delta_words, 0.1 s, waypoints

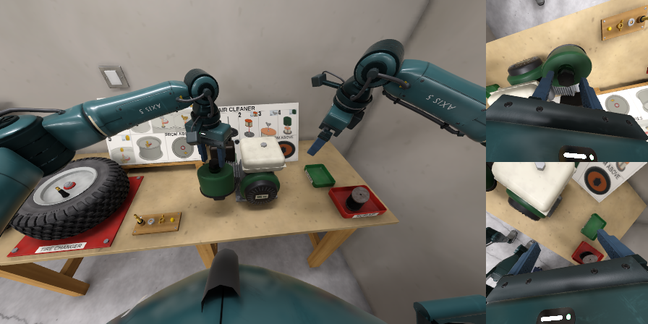R 223 260 396, -8 94 32, 56 -22 80, 110. L -90 321 367, 0 100 1, -92 0 38, 49. Base. Head -5 42. Camera 589, 0 67 74, 100 0 0

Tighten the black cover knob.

R right 0 L left 5 up 33 near 5 ccw 1 open 40 B500500500 E498497
